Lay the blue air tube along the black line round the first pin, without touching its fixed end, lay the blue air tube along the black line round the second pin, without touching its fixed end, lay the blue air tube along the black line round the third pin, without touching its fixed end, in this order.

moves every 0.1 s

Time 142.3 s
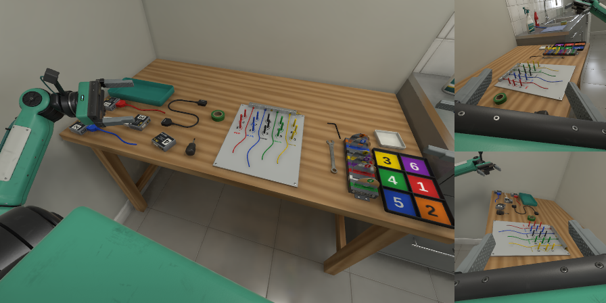C548 R615568336416508554547460579110e629618237 L437575374598507519515537408110e369612281

R500499499 L500499499
L501499499
L503500499501501501500
L506502499503501502500
L510505500505502503500
L515507501507503504500e506504509
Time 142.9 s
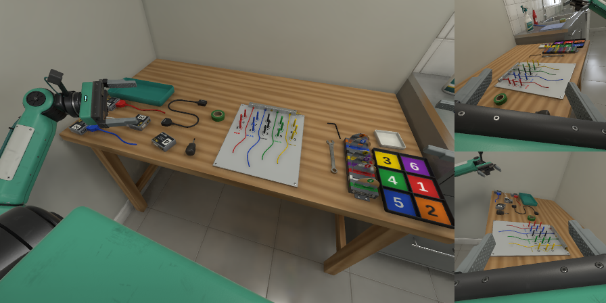C548 R615568336416508554547460579110e629618237 L439576374598509518513541410110e369612282

L520509502510504505500e508506512
L524511502512505506500e509506514
L528513502514506507500e509505516
L532514501516507508500e511505518
L536516500518508509500e512505520
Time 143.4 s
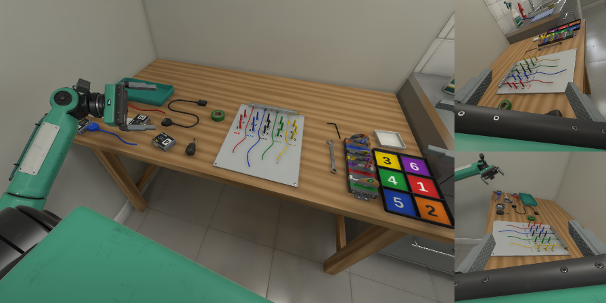C548 R615568336416508554547460579110e629618237 L452583376598516511499561421110e374615289

L541517500521510510500e514505523
L544517499523511511500e516504526
L547517497525513511500
L549518495527515511500
L551518493530517512500
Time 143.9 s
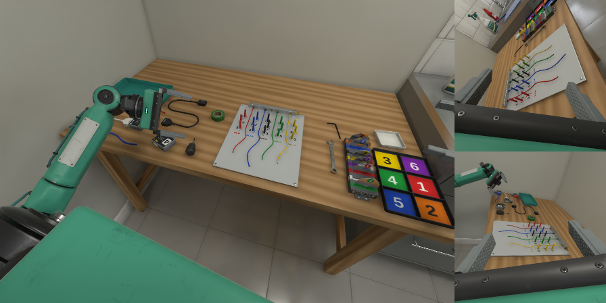C548 R615568336416508554547460579110e629618237 L475593375595531500472585456110e382617302

L552517491532519512500
L552516490534520513500e522495534
L551516489536522513500e522492535
L549515488538524513500e523489535
L547514487538526512500e524487535
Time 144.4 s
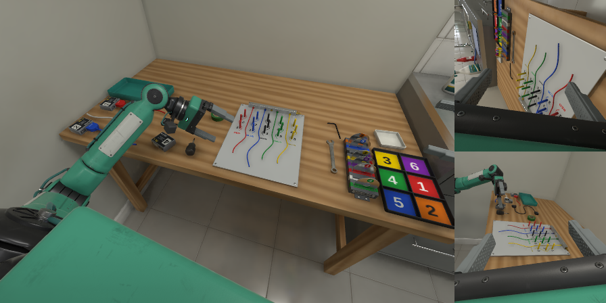C548 R615568336416508554547460579110e629618237 L502602370584554492449582527110e394614319

L544513487539528513500e524484535
L541513487540529513500e524482534
L537512488540531514500e524479533
L532512489540532515500e524476532
L527510492540532515500e522473531
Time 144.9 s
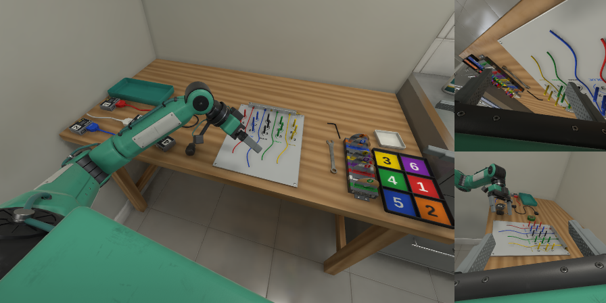C548 R615568335416508554547460579110e628618237 L522610364565576498471527592110e406604336

L523509495540533516500e521471529
L518507497539533517500e521469527
L514506500538532518500e519468524
L510505503536532519500e517467522
L507503505535531520500e516465520
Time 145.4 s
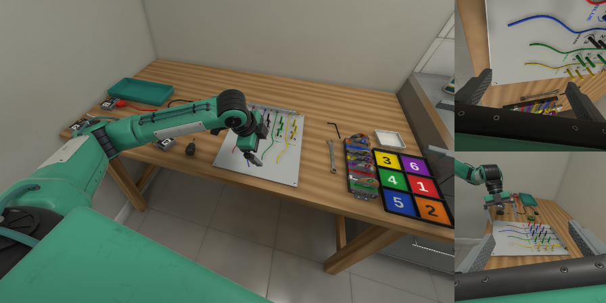C548 R615568335416508554547460579110e628618237 L531614363546586523531460586110e416588349

L504501507533530520500e515465517
L501499509531528520500e513466514
L498497511530526521500e513467512
L496495512528524521500e511468510
L495494512526522521500e509467509
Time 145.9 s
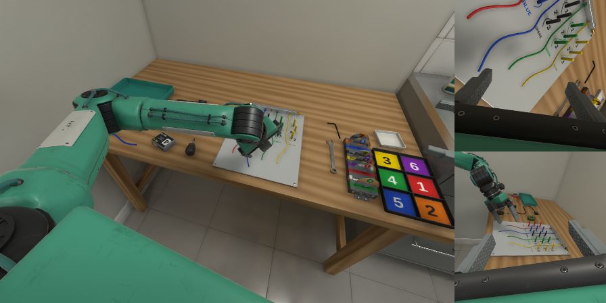C548 R615568335416508554547460579110e628618237 L532614369533579551581448528110e422570356

L494493512524520520500e508469507
L493492512522518519500e507471505
L492492512520515518500e505474504
L492492511518513517500e504477503
L493492509515511515500e503480502
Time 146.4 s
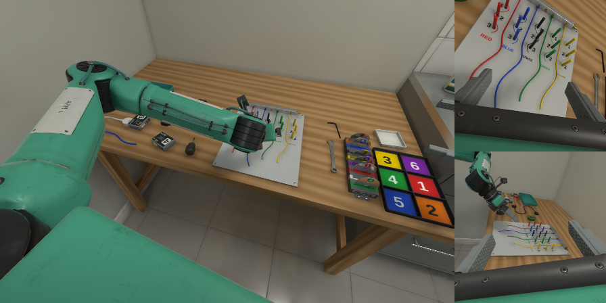C548 R615568335416508554547460579110e628617237 L528610376528566570596476484110e425555359

L494492508513510513500e503483502
L494494507511508511500e502487501
L495495505508506509500e503490500
L496495504506504506500e503492500
L497497502504502504500e503496500
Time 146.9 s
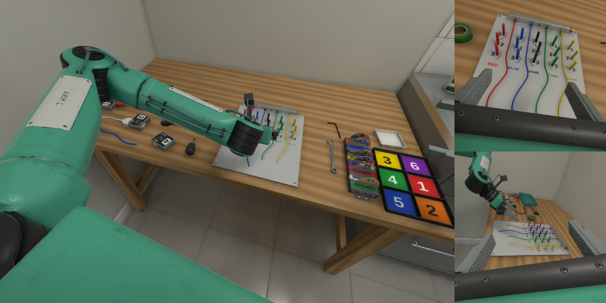C548 R615568335416508554547460579110e628618237 L526608379526558577595498469110e426548359

hold
hold
hold
hold
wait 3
L498499499
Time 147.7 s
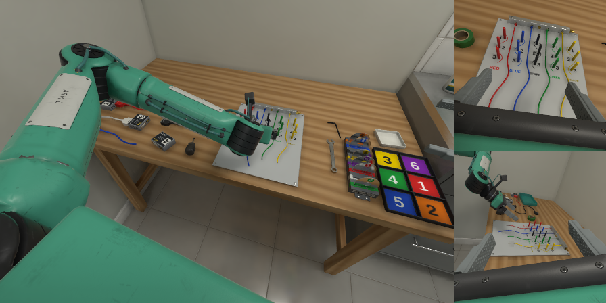C548 R615567335416508554547460579110e628617237 L526607380526557578595500468110e426547359

hold
hold
hold
L500509502500500500460
L500521506500500500460
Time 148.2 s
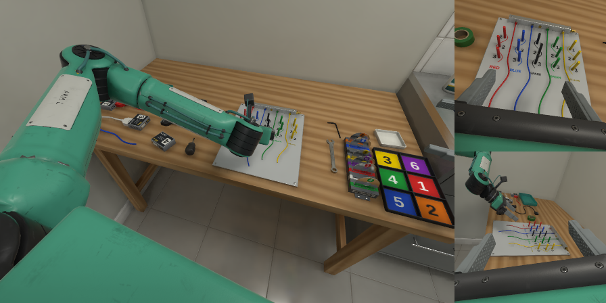C548 R615567335416508554547460579110e628617237 L526610381526557578595500469089e426548359

L499534510500500500460
L499540512500500500460
R499499499 L499540510500500500460
L500535508500500499460e508518500
L500527505500500499460
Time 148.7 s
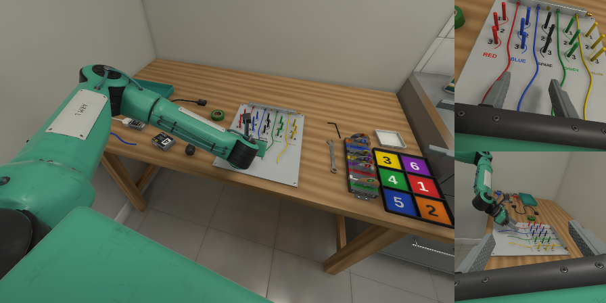C548 R615568335416508554547460579110e628617237 L526628385526557578595500469058e429559359

L500520503500500500468
L500515501
L500511501
L499505500
hold
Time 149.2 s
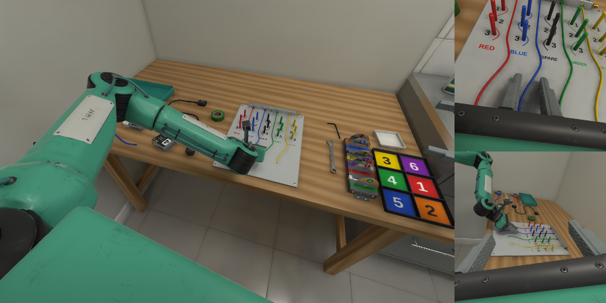C548 R615568335416508554547460579110e628618237 L526635387526556578595500469026e430563359

hold
L499502500499500500474
hold
hold
hold
L502500499
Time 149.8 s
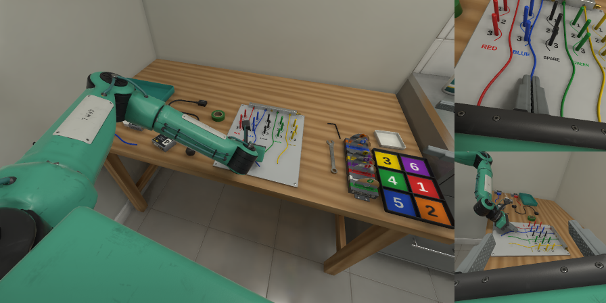C548 R615568336416508554547460579110e629618237 L526635387525557578595500469001e431563359

L503492501
L504480503500500499500
L505466506
L504458508
L504456511
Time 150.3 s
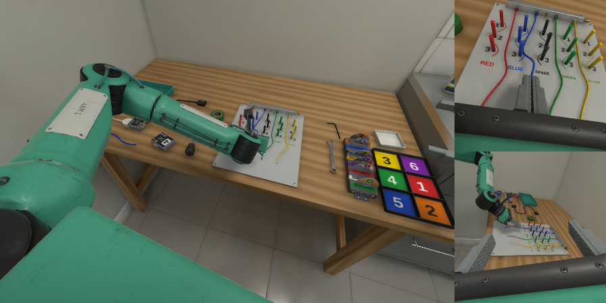C548 R615568335416508554547460579110e628618237 L528624389526557578595500469001e429557359

R499499499e500500502 L505457514e499474500
L505458517e499473500
L506459516
L511466512
L519476507
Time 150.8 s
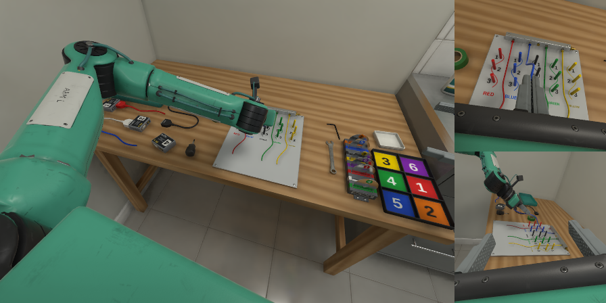C548 R615569335416508554547460579110e628618236 L532604397526557578595499469001e429545359

L531489501
L539500496
L541510493
L538515492
L531516492
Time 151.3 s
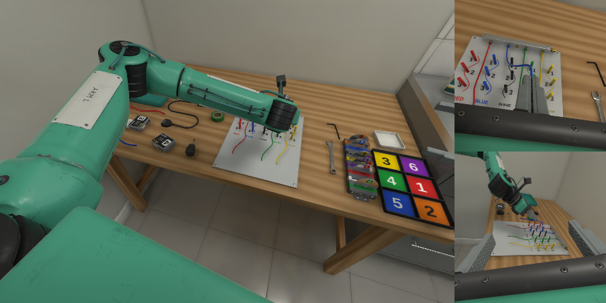C548 R615569335416508554547460579110e628618236 L548604396525557578595500469001e448547361

L524513493
L513506496
hold
hold
hold
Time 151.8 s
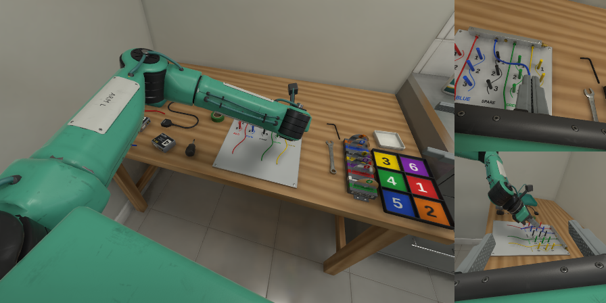C548 R615569335416508554547460579110e628618236 L557609394525557578595500469000e455550360

hold
L497507496
L494516492
L489524489
L485526488
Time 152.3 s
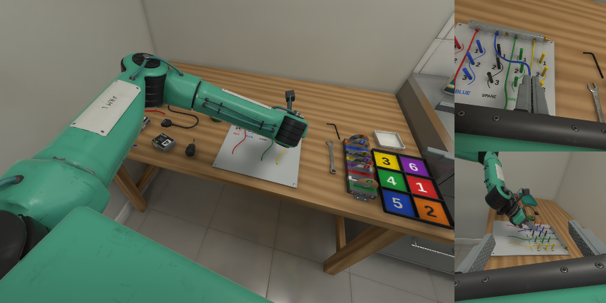C548 R615569335416508554547460579110e628618236 L556613392526557578595500469000e454554360

L476523490
L469517493
L465508498
L465502502
L469492509
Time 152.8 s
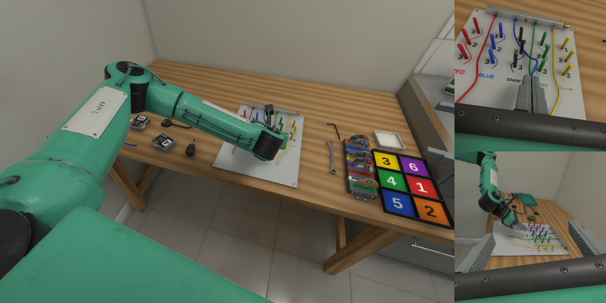C548 R615569335416508554547460579110e628618236 L542622389526557578595500469000e441557361

L474484515e475486498
Re500500502 L479477520
L481478521
L479490520e478493497
L476500518e479496496
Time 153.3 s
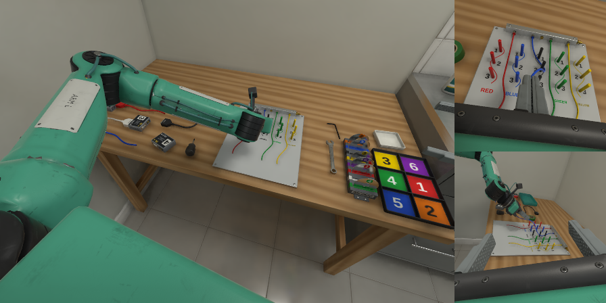C548 R615569335416508554547460579110e628618236 L529614399526557578595499469000e428551359

L477515510e486504497
Re500501503 L483525502e491513498
L490530494
L495532489
L500529486
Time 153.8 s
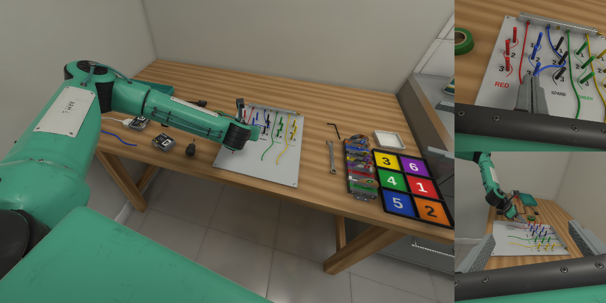C548 R615569335416508554547460579110e628618237 L522627400526557578595499469000e423557358

L504524486
L506518488
L504513490
L502507494
hold
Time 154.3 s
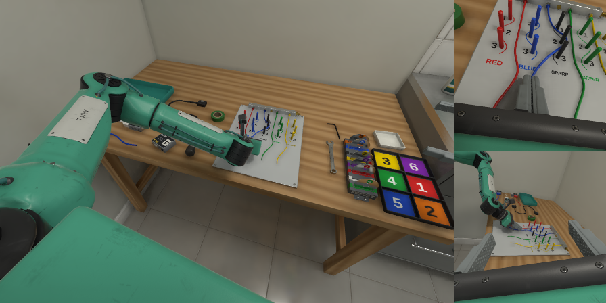C548 R615569335416508554547460579110e628618237 L523636395526557578595500469000e427563358

hold
hold
L500499499500500500524
hold
hold
hold
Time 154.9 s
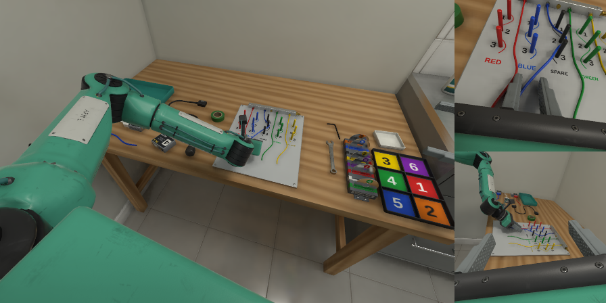C548 R615569335416508554547460579110e628618237 L524636394526557578595500469024e427563359

L499493500498500501500
L499484500494500502500
L500475501490500503500
L503472503487500504500
L507475506485500505500
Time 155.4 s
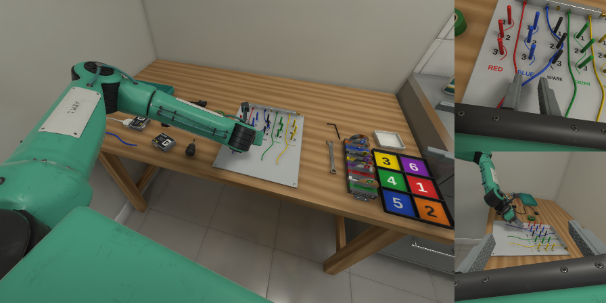C548 R615569335416508554547460579110e628618237 L524628395523567570595500469024e426555359

L512482508483500506500
L514488510482500506500e521480503
Re500499501 L515489510482500505500e524484503
L515491510483500505497
L514491510483500505500
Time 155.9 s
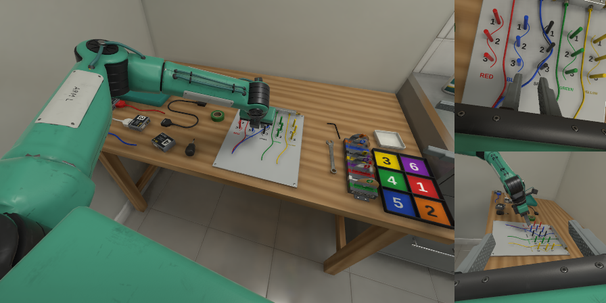C548 R615569335416508554547460579110e628618236 L532621400515587546595500469023e436546360

L513498511483500506490
L513501513483500506500
L513505513483500506495
L512506514483500505500
L511505512484500504494
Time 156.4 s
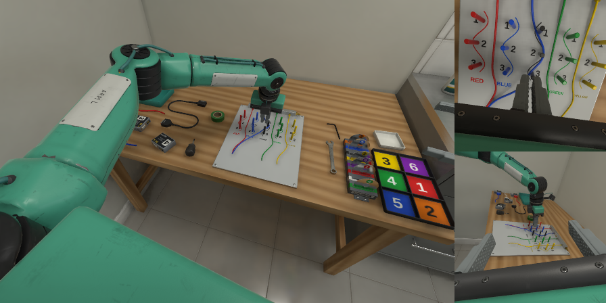C548 R615569335416508554547460579110e628618236 L539622407505598517595500469006e453549360

L508505509487500504500
L505502506492500503500
hold
L499499500
L498499499500500500500
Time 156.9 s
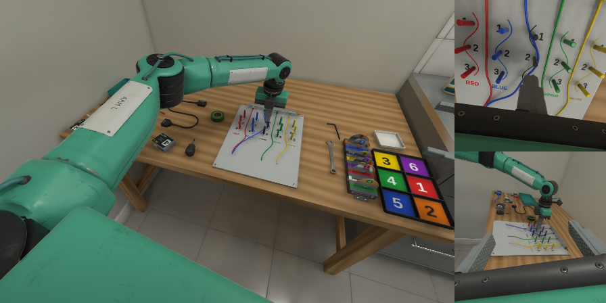C548 R615569335416508554547460579110e628618236 L542623410501600503595500469000e463553359

hold
hold
L500506500
L501512501
L500517501e510509498
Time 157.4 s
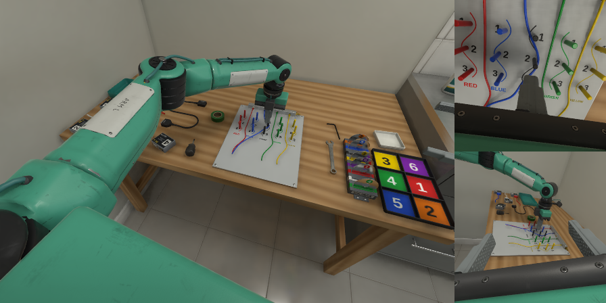C548 R615569335416508554547460579110e628618236 L542626411501600503595500469000e465555359

L500518501
L499518500
L499518499
L499516500
L499513500
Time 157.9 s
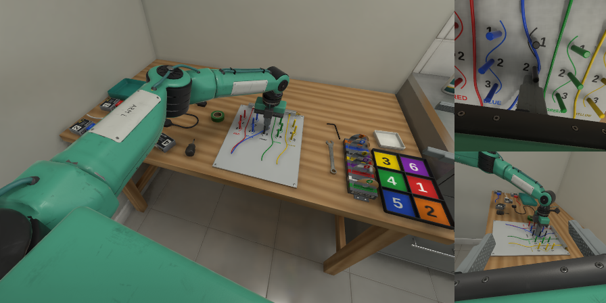C548 R615569335416508554547460579110e628618236 L543636411501600503595500469000e467559358

L499507499
hold
L499502499
hold
L499500499
L499491499
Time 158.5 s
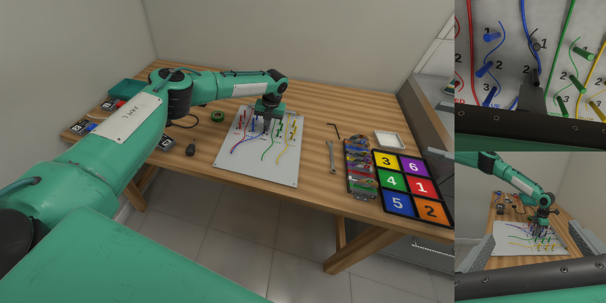C548 R615569335416508554547460579110e628618236 L543637411501600503595500469000e467560358

L499480498501499500510
L498467497502499499507e493482503
L497462496504500498515e486477503
Re499499502 L495468493509500497500e478477504
L494478490513500496522
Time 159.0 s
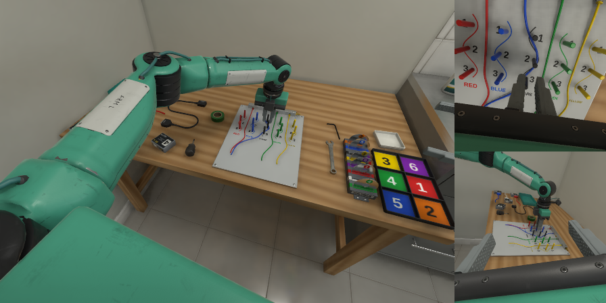C548 R615569335416508554547460579110e628618236 L542623410503599510595500470015e460551360

L493484488515500495500
L493484488516500495513
L494483488516500495500
L494483487516500495513
L493483487516500495500e480485498
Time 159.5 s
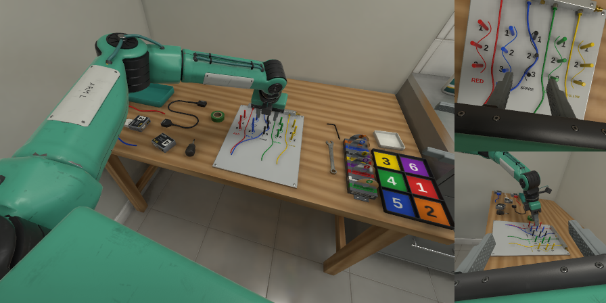C548 R615569335416508554547460579110e628618236 L539615404512592538595500470053e445542360

L494484488516501495507
L495485490513501495500
L496489491510500496500
L497494495
L499497498
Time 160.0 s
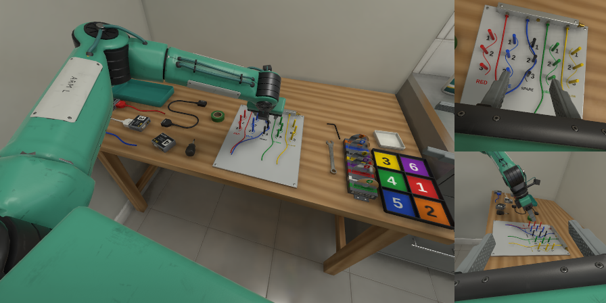C548 R615569335416508554547460579110e628618237 L537609399518581556595500469060e438538360

hold
L499499499
hold
hold
hold
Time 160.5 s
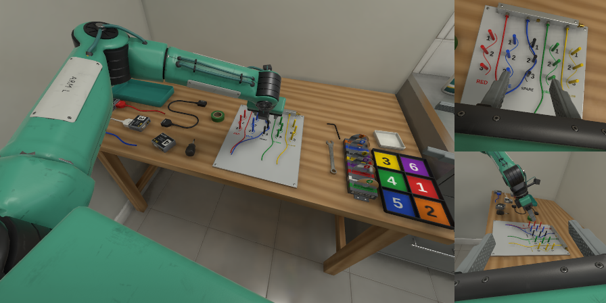C548 R615569335416508554547460579110e628618236 L537609399518581556595500469060e438538360

hold
hold
hold
hold
hold
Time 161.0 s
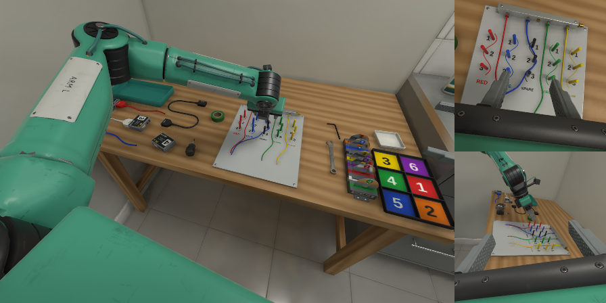C548 R615569335416508554547460579110e628618236 L537609399518581556595500469060e438538360

done
